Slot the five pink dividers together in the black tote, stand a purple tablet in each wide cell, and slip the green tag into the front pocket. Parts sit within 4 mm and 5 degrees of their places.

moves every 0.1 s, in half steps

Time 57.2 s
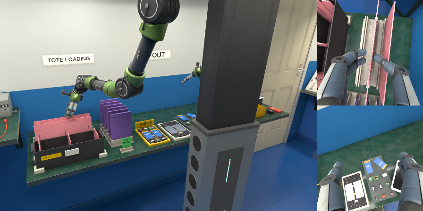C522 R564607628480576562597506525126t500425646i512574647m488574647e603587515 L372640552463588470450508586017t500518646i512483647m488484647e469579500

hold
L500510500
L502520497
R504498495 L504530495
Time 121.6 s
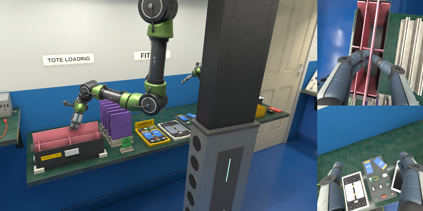C522 R564607629480576562597505525126t500425646i512574647m488574647e603587516 L393639510469590469449512585000t500508644i512494646m488494646e498587477

hold
hold
hold
hold
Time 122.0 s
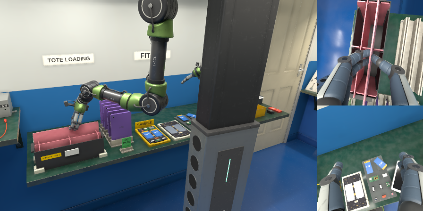C522 R564607629480576562597505525126t500425646i512574647m488574647e603587516 L393639511469590469449512585000t500508644i512495646m488494646e498587476

hold
L501510498
L501520498
L501530498
L504536498
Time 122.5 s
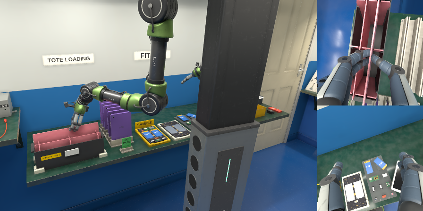C522 R564607629480576562597505525126t500425646i512574647m488574647e603587516 L393641511469590469449512585000t500508644i512495646m488494646e498587477

L504540498
L503538500
L501536498
L501532498
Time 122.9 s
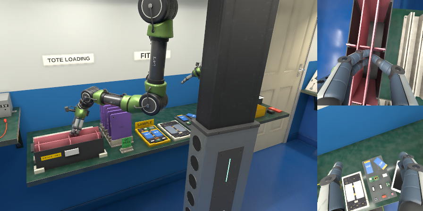C522 R564607629480576562597505525126t500425646i512574647m488574647e603587516 L393647511469590469449512585000t500508644i512495646m488494646e498587477

L501526498
L501520498
L501512498
hold
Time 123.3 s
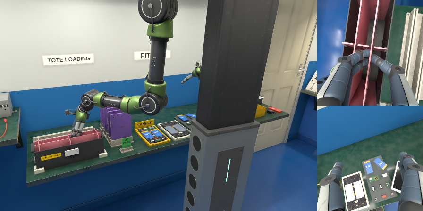C522 R564607629480576562597505525126t500425646i512574647m488574647e603587516 L393651511469590469449512585000t500508644i512494646m488494646e498587477

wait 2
Lt500487494i500513494m500513494
Lt500499500i500501500m500501500
Lt500501500i500499500m500499500
Lt500502500i500497500m500497500
Lt500503499i500497499m500497499
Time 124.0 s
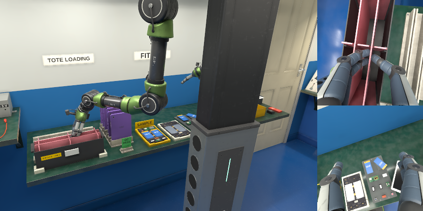C522 R564607629480576562597505525126t500425646i512574647m488574647e603587516 L393651511468590469449511585000t500510645i512493646m488493647e498587477

hold
Lt500502500i500498500m500497500
Lt500499500
Lt500499500m500497501
Lm500496501
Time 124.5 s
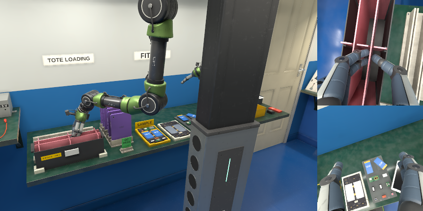C522 R564607629480576562597505525126t500425646i512574647m488574647e603587516 L393652511469590469449512585004t500512644i512490646m488491646e497587477

hold
hold
L501494498
L501486498m500497501
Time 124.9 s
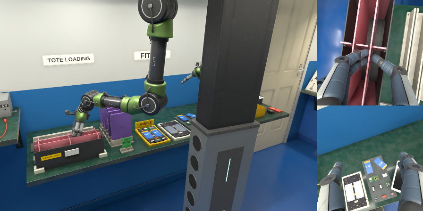C522 R564607629480576562597505525126t500425646i512574647m488574647e603587516 L393652511469590469449512585004t500511644i512490646m488490646e497587477

L501476498
L501468498
L501460498
L503452500t500501501i500498500
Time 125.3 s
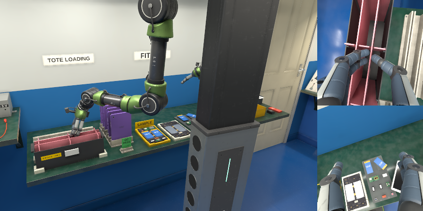C522 R564607629480576562597505525126t500425646i512574647m488574647e603587516 L393648511469590469449512585006t500511644i512490646m488488647e498587477

L511442509500500497500t500502501i500497500m500499500
L522430517501500493500
L536416529500500490500t500502501
L549406539502498488500i500499501
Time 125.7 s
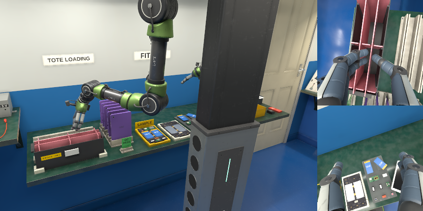C522 R564607629480576562597505525126t500425646i512574647m488574647e603587516 L396638513471591469449513585009t500513645i512487646m488487647e498587476

L564408548502498488500
L578416557503498490500t500501500
L591438565502500491500
L599458568
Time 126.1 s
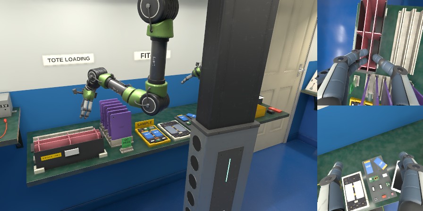C522 R564607629480576562597505525126t500425646i512574647m488574647e603587516 L407625521476592470449514585011t500514645i512487647m488487647e500587476

L595478563
L586488556
L567494541
L546498529
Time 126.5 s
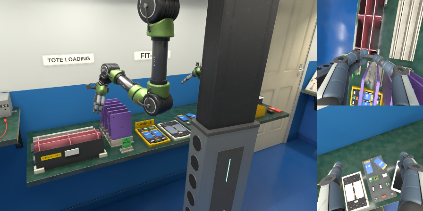C522 R564607629480576562597505525126t500425646i512574647m488574647e603587516 L419622530477592470450515585011t500515645i512487647m488487647e502587473

L526498516
hold
hold
hold
hold
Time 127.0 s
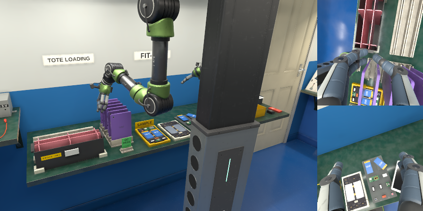C522 R564607629480576562597505525126t500425646i512574647m488574647e603587516 L424622533477593470450515585011t500515645i512487647m488487647e503587473

hold
hold
L500500497
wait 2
B500496500
B499485500
B499469500
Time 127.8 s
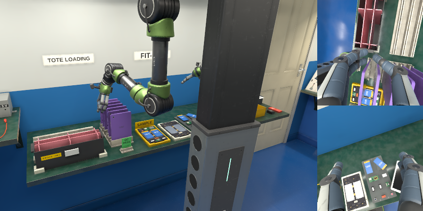C522 R565607629480576562597505525126t500425646i512574647m488574647e605587516 L425622533478593470450515585011t500515645i512487647m488487647e504587474

B499456500
B499448500
B499448500
B499454501
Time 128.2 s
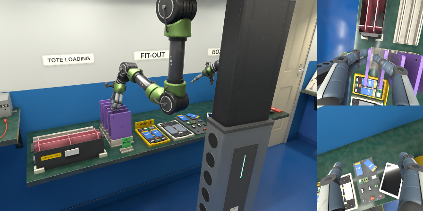C522 R582607635480576562597505525126t500425646i512574647m488574647e623587523 L442622539477593470450515585011t500515645i512487647m488487647e523587480

B499467501
B499484500
hold
hold
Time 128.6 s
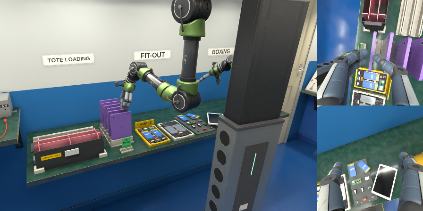C522 R594607640479576562597506525126t500425646i512574647m488574647e631587526 L454621544477592470450515585011t500515645i512487647m488487647e531587484

hold
hold
hold
hold
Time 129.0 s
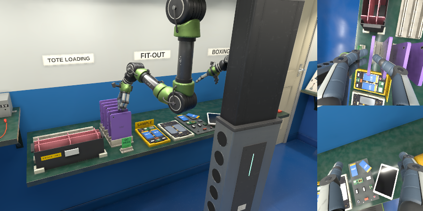C522 R591607639480576562597505525126t500425646i512574647m488574647e631587526 L451622543478593470450515585011t500515645i512487647m488487647e531587483

hold
hold
hold
hold
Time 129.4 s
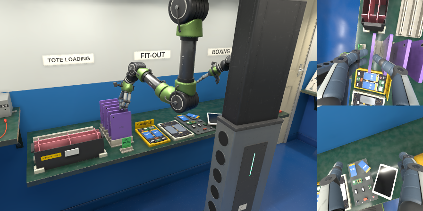C522 R593607639480576562597506525126t500425646i512574647m488574647e631587526 L452622543477593470450515585011t500515645i512487647m488487647e531587483

hold
hold
hold
L500514497t500503500i500497500m500497500
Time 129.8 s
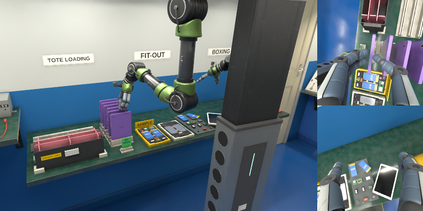C522 R592607639480576562597505525126t500425646i512574647m488574647e631587526 L452622543477593470450515585011t500515645i512487647m488487647e531587483

L498530496
L497542495
L497544495
L498542496
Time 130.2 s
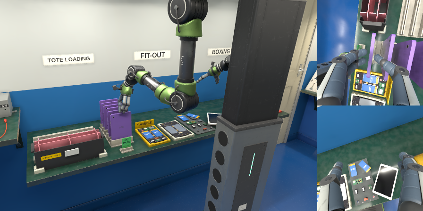C522 R592607639480576562597505525126t500425646i512574647m488574647e631587526 L451627543477593470450515585016t500517645i512484647m488484647e531587483

L502536497
L501524498
hold
L501504498
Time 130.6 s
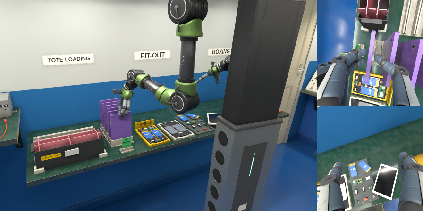C522 R592607639480576562597505525126t500425646i512574647m488574647e631587526 L451632543477593470450515585017t500517645i512484647m488484647e532587482

hold
hold
L501502498503500500500
L503504500
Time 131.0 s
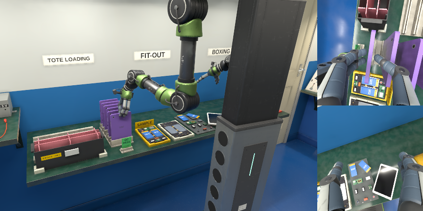C522 R592607639480576562597505525126t500425646i512574647m488574647e631587526 L451632543477593470450515585017t500517645i512484647m488484647e532587482

hold
hold
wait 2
L500498500t500495500i500506500m500505500
L500496500
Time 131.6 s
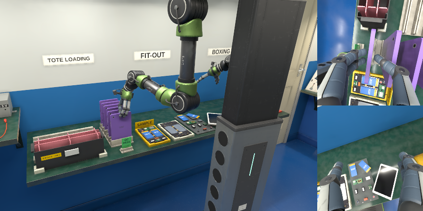C522 R592607639480576562597505525126t500425646i512574647m488574647e631587526 L452633543478593471450514585015t500517645i512484647m488484647e532587482

Lm500505500
Lt500495500i500506500m500506500
Lt500495500i500506500m500506500
Lt500500499i500501499m500503500
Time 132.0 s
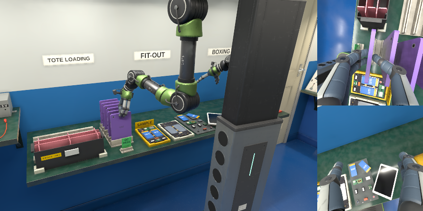C522 R592607639480576562597505525126t500425646i512574647m488574647e631587526 L452632543478593471450514585006t500513646i512490648m488489647e532587482

Lt500489494i500510495m500509495
L501496498t500478487i500518490m500517490
L501482498t500469481i500524487m500523487
L501464498t500471483
